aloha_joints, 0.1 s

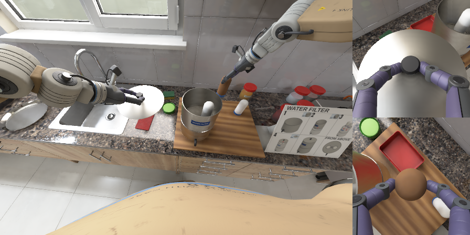R joints 115 34 -135 71 -42 26 -165, 570 -334 325, 33 21 -92, 52 -85 -1, 42, tips 0 -30 145, 0 29 146. L joints 79 42 -68 124 -64 -24 -155, 448 99 370, 51 -53 -67, -72 -69 0, 20, tips 0 17 145, 0 -19 145. Torso joints 708. Base. Head -7 54. Camera 90 -9 708, 57 -7 -82, -12 -99 0
[1.375, 0.731, -1.194, 2.162, -1.115, -0.424, -2.707, 0.16, 0.000, 0.017, 0.145, 0.000, -0.019, 0.145, 2.012, 0.600, -2.359, 1.241, -0.725, 0.450, -2.879, 0.34, 0.000, -0.030, 0.145, 0.000, 0.029, 0.146, 0.708, 0.000, 0.000, 0.000, -0.120, 0.949]

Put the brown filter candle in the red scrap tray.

[1.370, 0.737, -1.192, 2.166, -1.107, -0.424, -2.723, 0.04, 0.000, -0.010, 0.131, 0.000, 0.023, 0.119, 1.846, 0.491, -2.331, 1.073, -0.659, 0.397, -2.796, 0.22, 0.000, 0.002, 0.133, 0.000, -0.017, 0.123, 0.709, 0.000, 0.000, 0.000, -0.119, 0.948]
